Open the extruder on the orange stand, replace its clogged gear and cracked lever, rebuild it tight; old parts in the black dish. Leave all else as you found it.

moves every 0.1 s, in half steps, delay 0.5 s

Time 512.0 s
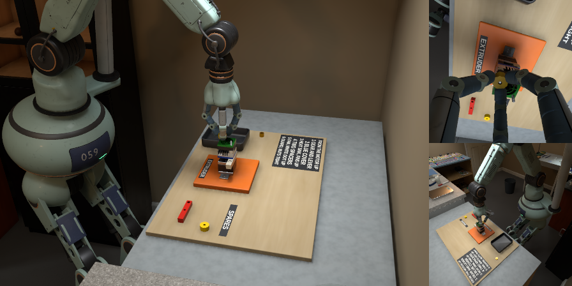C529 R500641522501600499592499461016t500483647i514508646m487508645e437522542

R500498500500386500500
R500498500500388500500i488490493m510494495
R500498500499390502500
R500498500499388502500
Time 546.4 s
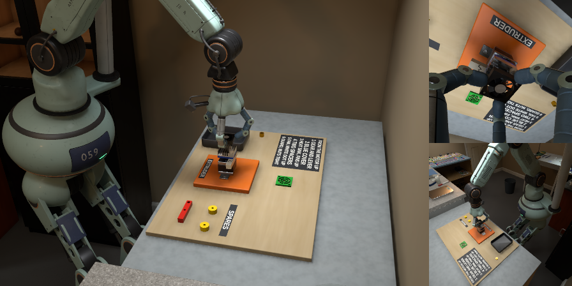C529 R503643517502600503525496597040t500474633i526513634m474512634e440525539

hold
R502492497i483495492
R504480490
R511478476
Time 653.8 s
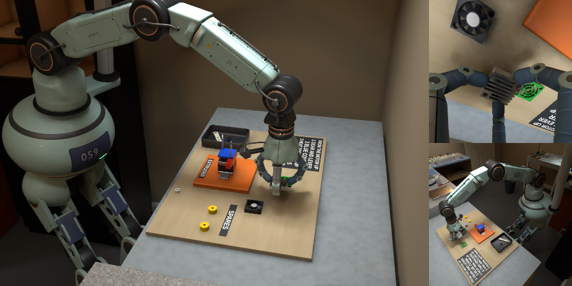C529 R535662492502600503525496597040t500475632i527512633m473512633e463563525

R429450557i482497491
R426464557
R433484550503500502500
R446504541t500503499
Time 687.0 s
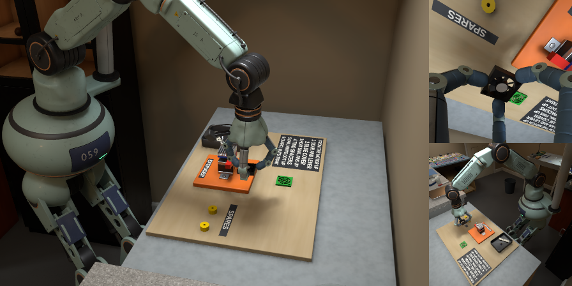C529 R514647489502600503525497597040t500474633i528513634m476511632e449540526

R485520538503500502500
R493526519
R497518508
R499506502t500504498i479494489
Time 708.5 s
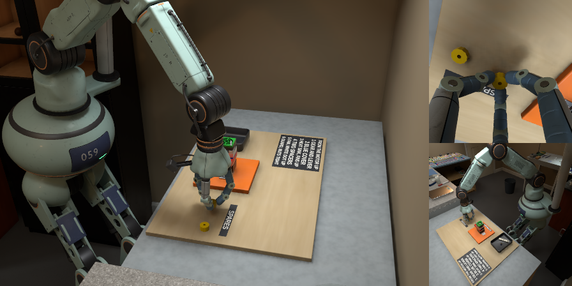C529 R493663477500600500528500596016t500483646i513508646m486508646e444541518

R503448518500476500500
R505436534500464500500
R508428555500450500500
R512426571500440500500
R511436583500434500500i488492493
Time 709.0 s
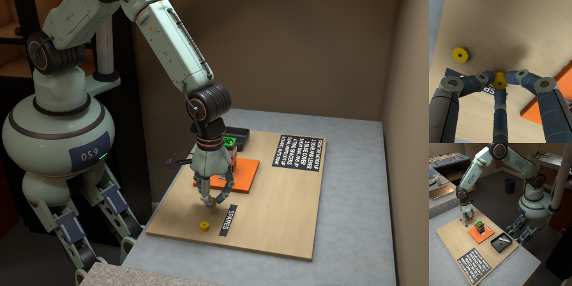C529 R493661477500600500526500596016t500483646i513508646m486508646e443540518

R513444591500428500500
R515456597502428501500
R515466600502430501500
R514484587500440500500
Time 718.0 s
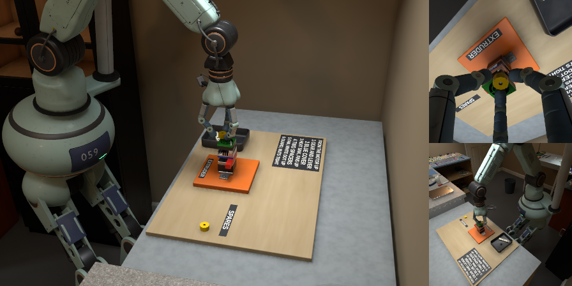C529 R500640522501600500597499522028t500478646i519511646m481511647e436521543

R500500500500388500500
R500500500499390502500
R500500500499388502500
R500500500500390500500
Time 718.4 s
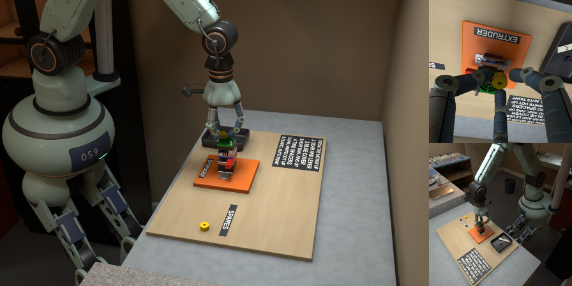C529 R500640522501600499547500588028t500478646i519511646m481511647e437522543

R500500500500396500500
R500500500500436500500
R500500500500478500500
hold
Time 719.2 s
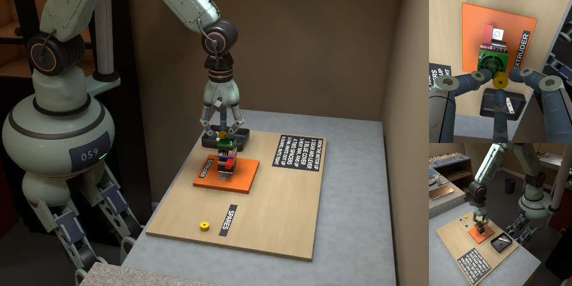C529 R500640522501600499417501556028t500478646i519511646m481511647e436521543

R500500500500532500500t500504501i496497500m505498500
R500500500500566500500t500499501i499500500m501500500
R500502500500596500500t500503498i494497497m506496497
R500502500500608500500t500508496i489495494m510493494
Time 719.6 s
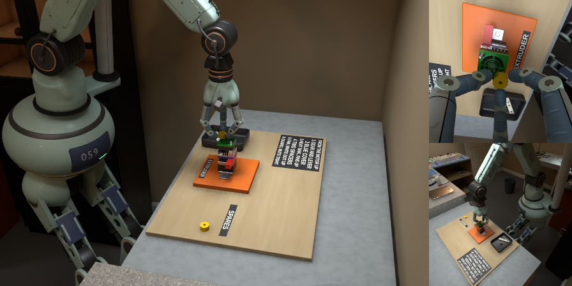C529 R500640522501600499418501557024t500480646i517510647m483510647e436521543

R500500500500612500500t500511495i487493493m513491492
R500500500501614498500t500510495m512491492
R500500500501614498500i488494494
R500498500500612500500m511491493
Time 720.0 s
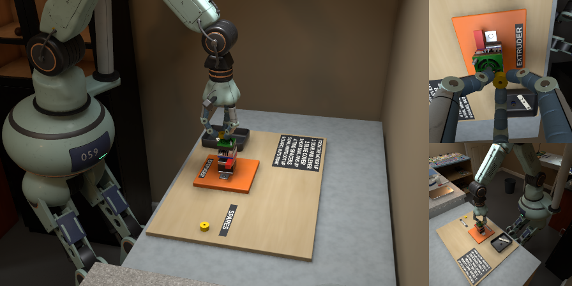C529 R500640522501600499445501584020t500481647i515508647m485509647e436521543

R500498500500612500500
R500500500498610499500m511490493
R498500499498614499500
R497498501500612500500
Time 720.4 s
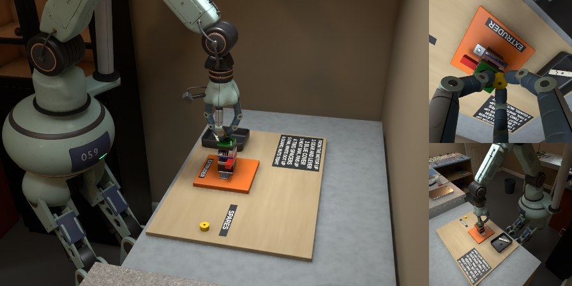C529 R500641522501600500527500596016t500483646i514507646m487508646e437522543

R497498501501612498500
R500500500501614498500
R499500502500614500500
R497498501500610500500
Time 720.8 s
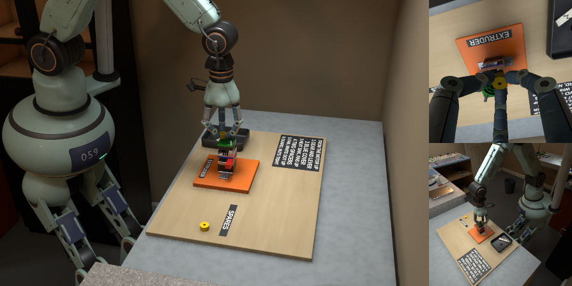C529 R500641522501600499590500543016t500483646i514508646m486508646e437522543

R497500501501614498500
R499500502501612498500
R499498502500610500500
R499500502500612500500
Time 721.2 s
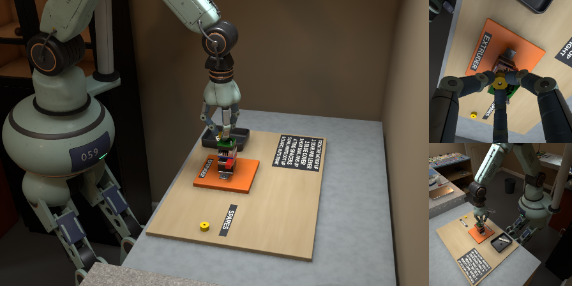C529 R500641522501600499592499460016t500483646i513508646m486508646e437522543

R499500502500610500500
R499498502500610500500
R499500502498610499500
R499500502498612499500
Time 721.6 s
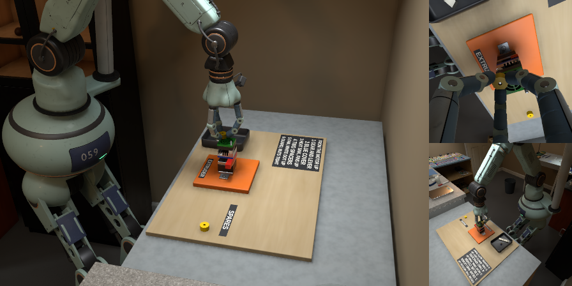C529 R500641522501600500529499404016t500483646i513508646m486508646e437522542

R501500503501612498500
R501500503501614498500
R501500503500606500500
R501500503500564500500
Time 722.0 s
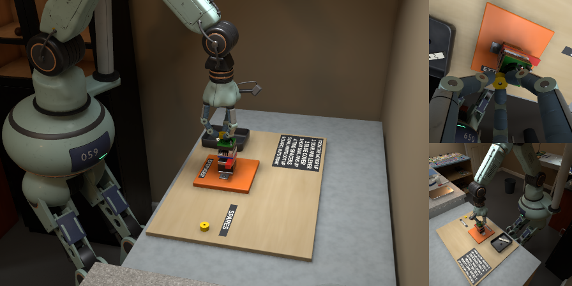C529 R500641522500600499448500415016t500483646i513508646m486508646e437522542

R502500501500524500500
hold
Ri488494494m511489493
Rt500507497i491496495m508492495
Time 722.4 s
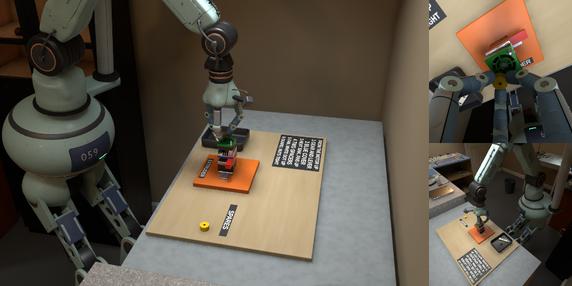C529 R500641522501600500402501482016t500483646i514508646m486508646e437522542

R502498501500496500500t500502499i497498499m503497499
R501498503500490500500t500499500i501500500m499501500
R502498501500482500500t500497500i503501500m497502500
R500498500500468500500t500497500
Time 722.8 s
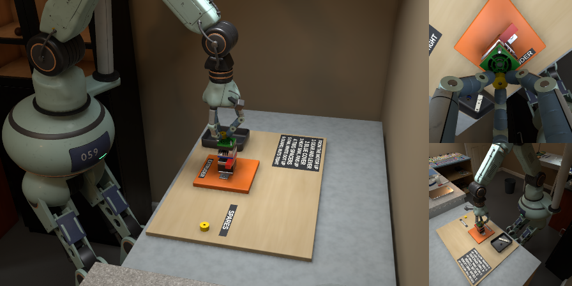C529 R500641522500600500400500502016t500483646i514508646m486508646e437522542

R500500500500434500500
R500500500500404500500t500500499
R500500500500392500500t500501500
R500500500500388500500t500500501i501501500m498501500
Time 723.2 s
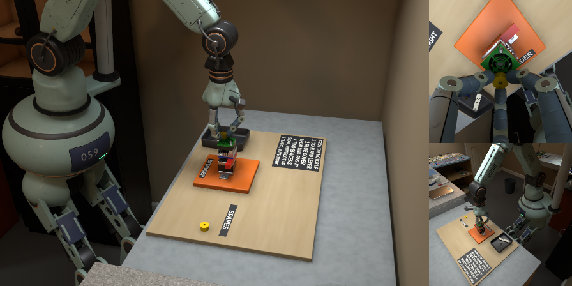C529 R500641522500600499400500497019t500482646i515509647m485509647e437522543

R500500500500386500500t500499501
R500500500500386500500i501501500
R500500500499386502500t500499500i501501500
R500500500501388503500
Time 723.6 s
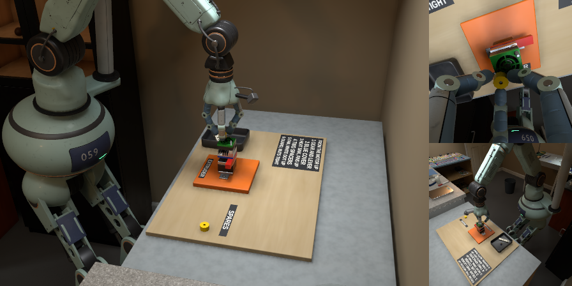C529 R500640522501600499417500444023t500480645i517509646m483510646e437522543

R499500502502388501500t500499500
R500500500500388500500i501500500
R500500500500386500500
R500502500499388502500
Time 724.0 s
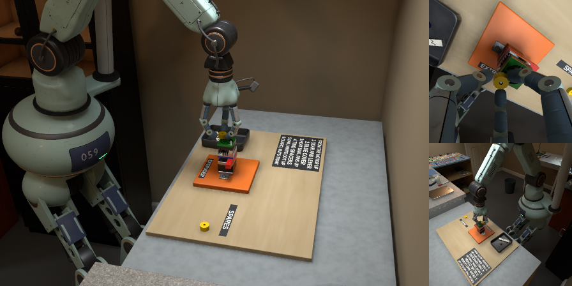C529 R500640522501600499478499402026t500479646i518510646m482511646e436521543

R500502500499390502500
R500500500500388500500
R500498500502386501500
R500500500499388502500
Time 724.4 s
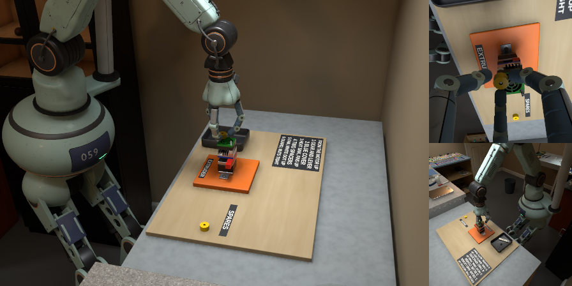C529 R500640522501600499568499426027t500478646i519511646m481511646e436521543

R500500500499388502500
R500500500500388500500
R500500500500388500500
R499500502499388502500
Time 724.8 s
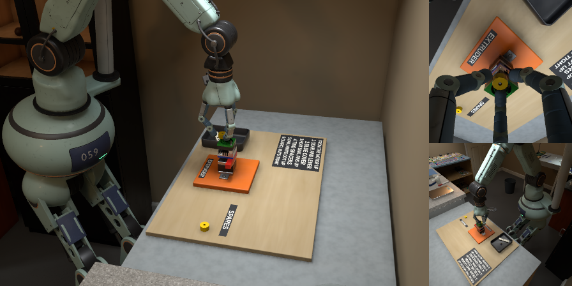C529 R500641522501600499600499502027t500478646i519511646m481511646e436521543

R501500503499388502500
R502500501500386500500
R500500500500386500500
R498500499499390502500
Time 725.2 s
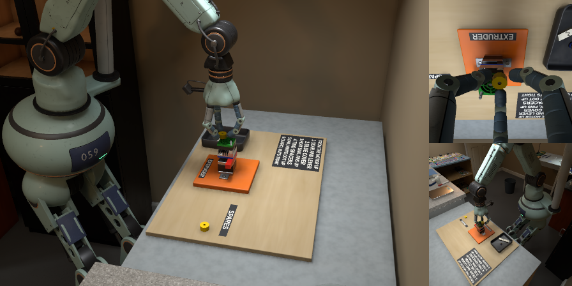C529 R500641522501600499564500577027t500478646i519511646m481511646e436521543

R500500500499388502500
R500500500500396500500
R500500500500436500500
R500500500500478500500
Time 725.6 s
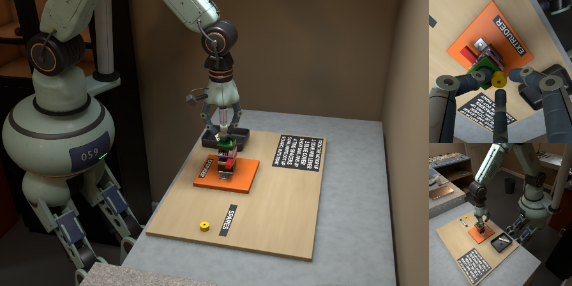C529 R500641522501600499483501598027t500478646i519511646m481511646e436521543

hold
hold
R500500500500504500500t500505500i496498500m504498500
R500502500500508500500
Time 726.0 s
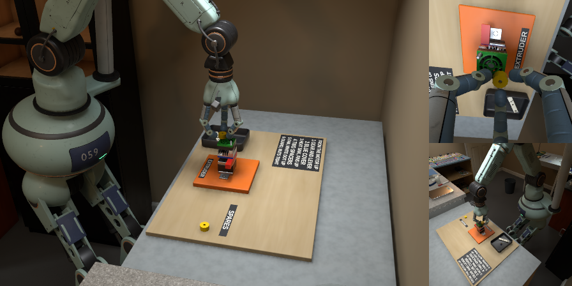C529 R500641522501600499418501558027t500478646i519511646m481511646e436521543

R500502500500518500500t500505500m504498500
R500500500500534500500t500499500m504497500
R500500500500566500500t500499500i500501500m504497500
R501502498501596498500m504497500
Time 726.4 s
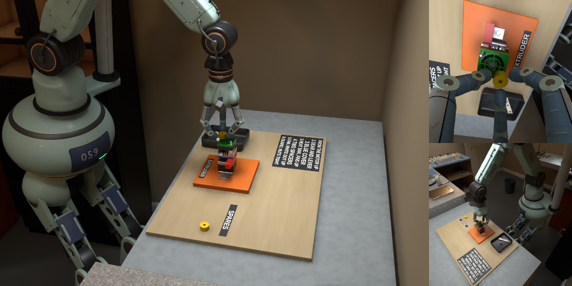C529 R500641522501600499416501555027t500478646i519511646m481511646e437521543

R501500498501608498500t500504498i496498498m503498498
R501500498500610500500t500508497i491495496m508495495
R501500498500610500500t500512495i487492493m512492492
R499500497500614500500m512491492
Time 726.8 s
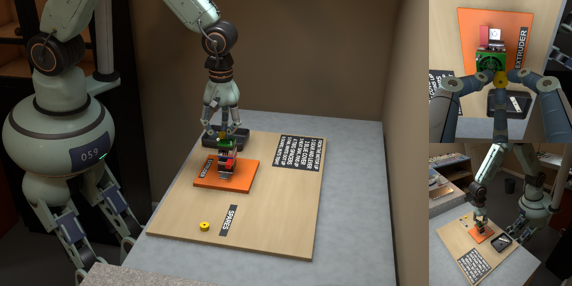C529 R500641522501600499430501571020t500481647i517509647m486508647e437521543

R499500497500612500500i488493494
R499498497501614498500
R498498499501612498500
R497500498500612500500
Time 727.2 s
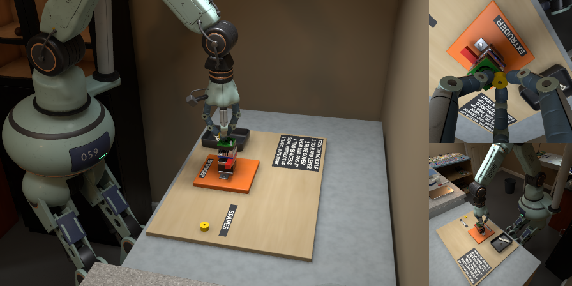C529 R500641522501600499504501600017t500482646i515509646m488508646e437522543

R497500498500614500500
R498498499501614498500
R497498501501612498500
R497500501500610500500
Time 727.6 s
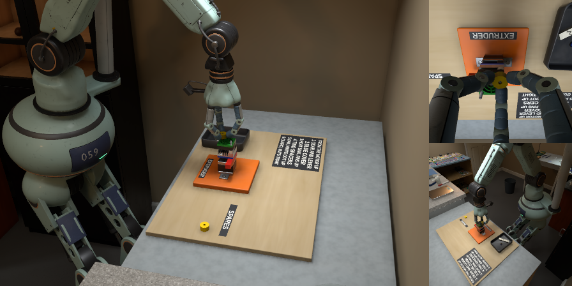C529 R501641522501600499571500570016t500483646i514509646m489508646e437522542

R497500501500612500500
R496498502501612498500
R496498502501612498500
R496500502500612500500
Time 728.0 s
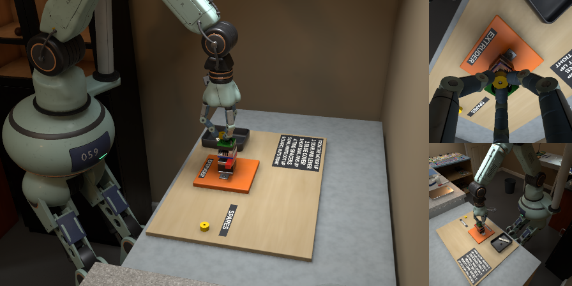C529 R500641521501600499598498481016t500483646i514510646m489509646e437522542

R498500503500612500500i488491493m510490493
R498498503500614500500
R498498503501614498500
R500500504501610498500
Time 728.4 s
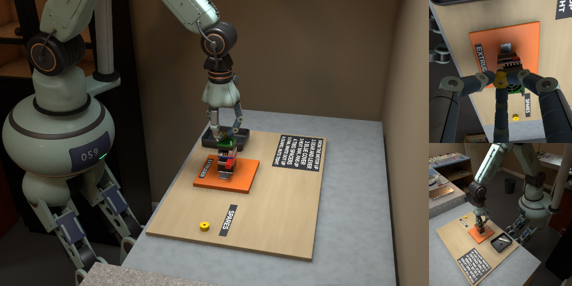C529 R500641521501600499550499414016t500483646i514510646m489509646e436522542

R501498503500610500500
R501498503500614500500
R501500503500614500500
R501498503500602500500
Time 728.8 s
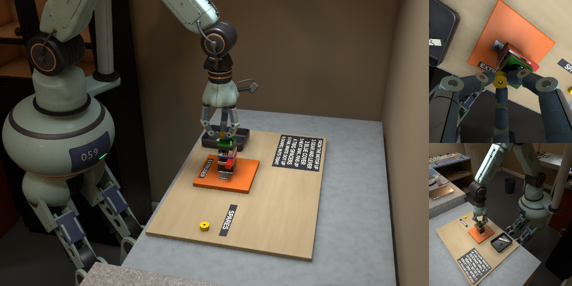C529 R500641522501600499467500406016t500483646i515509646m489508646e436521542

R502498501500564500500
R502498501500524500500
Rt500509496i489494494m507492495
Rt500507497i491495496m505493497
